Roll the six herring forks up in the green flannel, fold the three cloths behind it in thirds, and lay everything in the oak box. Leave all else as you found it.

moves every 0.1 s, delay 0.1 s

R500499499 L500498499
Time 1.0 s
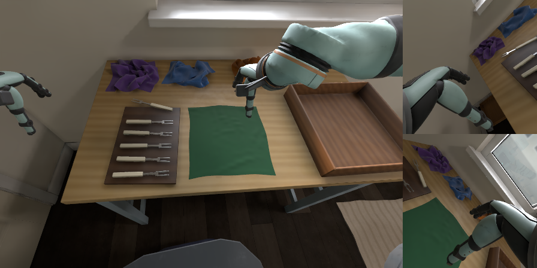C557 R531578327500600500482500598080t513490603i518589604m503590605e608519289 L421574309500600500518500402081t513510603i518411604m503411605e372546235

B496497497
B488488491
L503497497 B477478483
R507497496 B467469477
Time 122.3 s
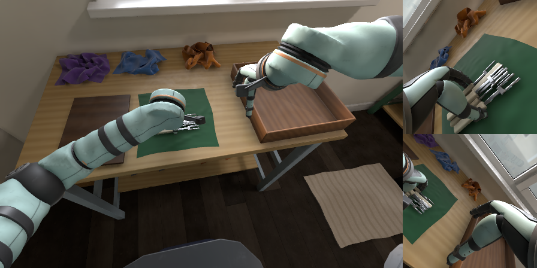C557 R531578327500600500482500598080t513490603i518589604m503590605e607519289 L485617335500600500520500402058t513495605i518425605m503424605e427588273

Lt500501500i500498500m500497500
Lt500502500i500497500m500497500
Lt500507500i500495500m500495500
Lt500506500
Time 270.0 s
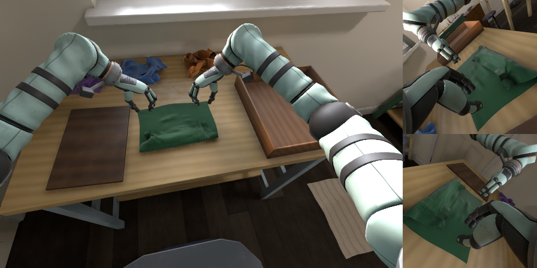C557 R508606350499599488401497485025t513520605i517559606m503558605e575572304 L462607341505599490402503479026t513480604i518441606m504441606e410572275

R498506511506501501500 L495506510505500501500
R499508511505500500500 L496507509505500501500
R499510510504500500500 L497509508504500502500
R499509506504500500500 L498509505503500502500
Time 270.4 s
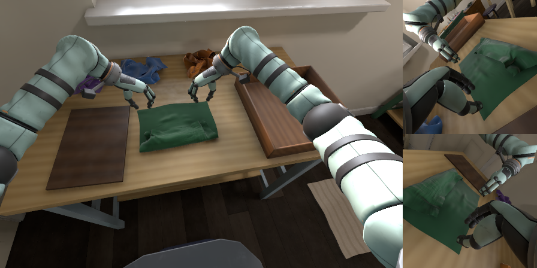C557 R508610356498600496401497485026t513520605i517559606m503559605e572573304 L460610346504600497402503478026t512480604i518441606m504441606e412573276

R500506504 L498506503503500501500
R500502501 L499502501
hold
hold
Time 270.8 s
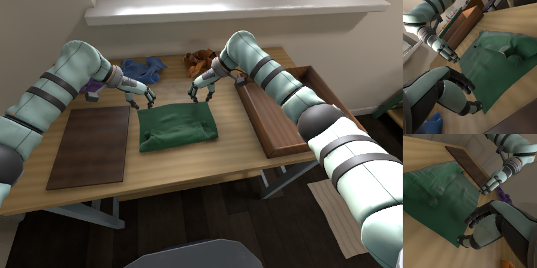C557 R507614358498600499401498485026t513520605i517559606m503559605e570574304 L459613348503600501402503479026t512480604i518441606m504441606e414575276

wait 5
R500499499 L501499498
R500501499 L501502498
R500503499 L500504498
R500504499 L500504498
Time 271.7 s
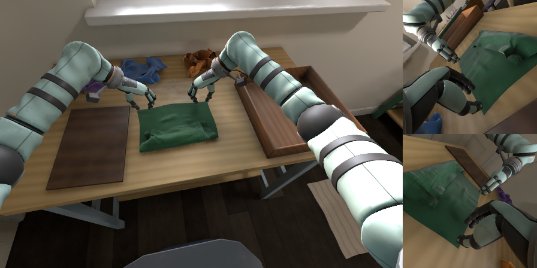C557 R507614358498600499401498485026t513520605i517559606m503559605e570574304 L459614348503600501402503479026t512480604i518441606m504441606e414575276

R500503499 L501503498
R501502499 L501502498
R501502499 L500502498
R500502499 L500502499
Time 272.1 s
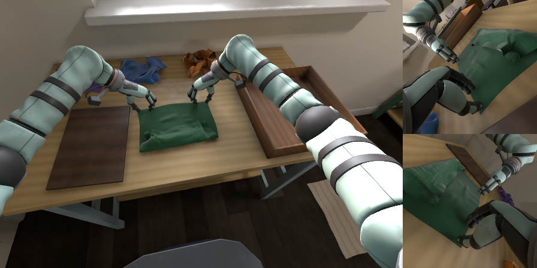C557 R507616358498600499401498485026t513520605i517559606m503559605e570575303 L459616348503600501402503479026t512480604i518441606m504441606e414576275

R500502498 L500501499
R501501498 L500501499
R501501499 L500501498
R500502499 L500502498
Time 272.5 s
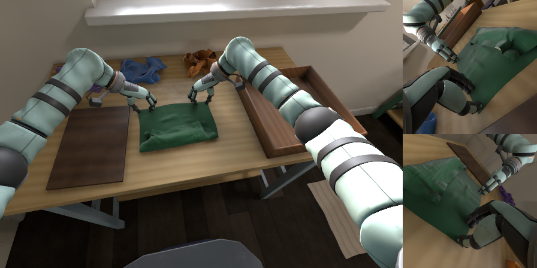C557 R507618358498600499401498485026t513520605i517559606m503559605e569576303 L459618348503600501402503479026t513480604i518441606m504441606e415577275

R500498498 L500498499
hold
hold
hold
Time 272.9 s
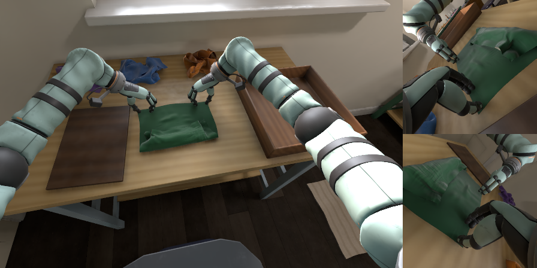C557 R507618358498600499401498485026t513520605i517559606m503559605e569576303 L459618348503600501402503479026t512480604i518441606m504441606e415577275

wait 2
R500499499 L500499499
R500500499 L500501499t500501501
R500501499 L500502499
hold
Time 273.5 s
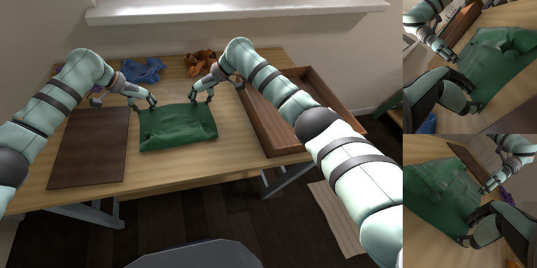C557 R507618359498600499401498485026t513520605i517559606m503559605e569576303 L459618348503600501402503479026t513480604i518441606m504441606e415577276

R500502499t500499500 L499503499
Lt501501500
hold
hold
Lt501502500
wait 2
Rt500501500i500498500m500499500 L500502499t501499500i500503499m500502499
R499502499t501506499i500495499m500498499 L501502499t501494499i500506499m500503499
R498502499t501511498i500492498m500496499 L502502499t501489498i500508498m500504499
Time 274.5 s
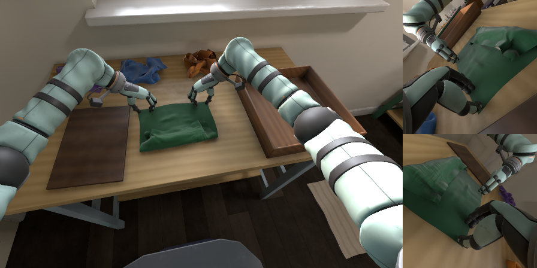C557 R507618359498600499401498485026t513520604i517558606m503559605e569576304 L459618349502600501402502479026t512480604i518442605m504441605e415577276

R497501499500500501500t501512498i500492498m500496499 L503502500t501488497i500507498m500504499
R497501499t501510498i500494498m500496499 L503501500t501490498i500505499
R498501498t500506498i500496499 Lm500503500
R498501498t500504499i500497500m500497500 L502500499i500502500
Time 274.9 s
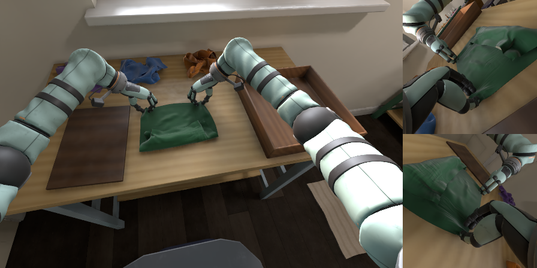C557 R506618359498600499401498486009t514530602i517550604m504555604e568576304 L460618349502600501402502479009t513469602i518450603m504446604e416577276

R498500498 L502501499t500497500i500502500m500502501
R498501498t500502500i500498500 L502502499i500503500m500502500
R498501498t500503499i500498499m500498500 L502502499t500497499m500502500
R498502499i500498499m500498500 L502502499t500497499i500502499m500502500
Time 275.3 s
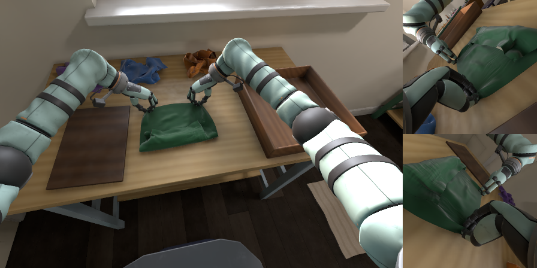C557 R505618359497600499401497485003t513533602i517547603m504551604e568576304 L461618349503600501402503479002t514466602i518453603m504450604e416577276

Lt500496499i500502499
Ri500498500
Li500502500
Lm500501500
Rt500504499 Li500503500
Ri500498499m500499500 Lt500496499m500502500
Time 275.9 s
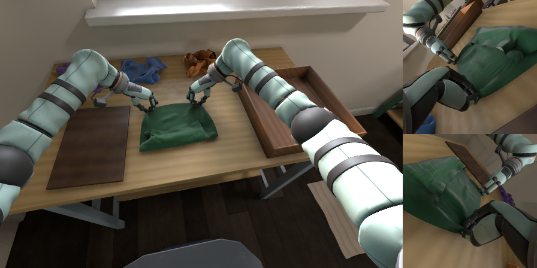C557 R505618359497600499401497485002t513533602i517546603m504550603e567576304 L461618349503600501402503479000t514466602i518454603m504451603e416577277

R501501499 L500501499
R501498499 L500499498t500495499i500503499
R501495498 L500496497
R501491497i500497500 L500492497m500502500
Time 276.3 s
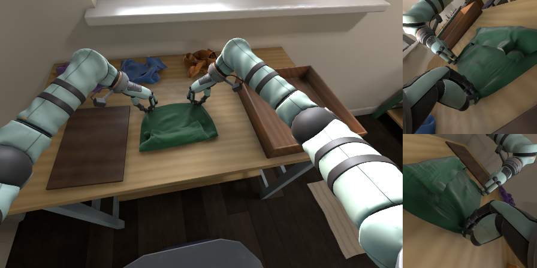C557 R505618358497600499401497485000t513535601i518546603m504549603e568576303 L461618348503600501402503479000t514466602i518454604m504453604e416577276

R501488495t501503500 L501488496t500494498i499504499
R501488494m500499500 L501487495i499505499
R501489495501500500500t501504499 L500489494
R501490495t501505499i499496499m500498501 L501490494501500500500m500502500
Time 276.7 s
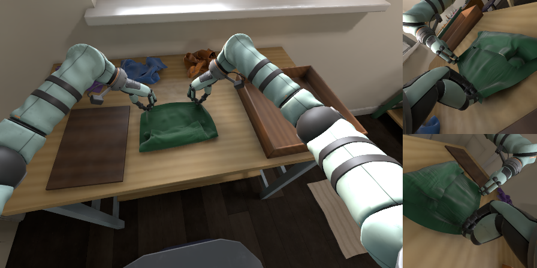C557 R505614357497600500401497485000t513535602i518545604m504548603e570575303 L461614347502600501402503479000t513465602i517454604m504453604e414576276

R501490494502500500500m500498500 L501490495502500500500t501494498
R502490494503500501500 L500490495503500501500i500506498
R502489494503500501500t501506498i500494498m500498499 L501490493503500501500t501493498m500502499
R501489493504500501500m500498500 L501490492504500500500
